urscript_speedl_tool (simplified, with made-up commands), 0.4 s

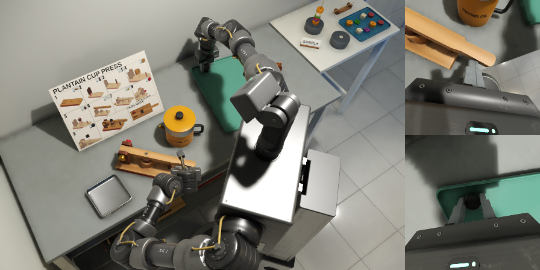R 84 1412 1279, 0 100 0, 88 0 48, 32. L -5 1340 672, -4 79 61, 100 1 5, 0. Base. Camera 1435, 4 85 53, 100 -5 0

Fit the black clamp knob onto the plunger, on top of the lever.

right: speedl(in_tool([0.001, 0.000, -0.034, 0.00, 0.00, 0.00]), a=5)
right: rq_move(252)
left: speedl(in_tool([0.000, 0.000, 0.000, 0.00, 0.00, 0.00]), a=5)
left: rq_move(255)
set_base([0.000, 0.000, 0.000])
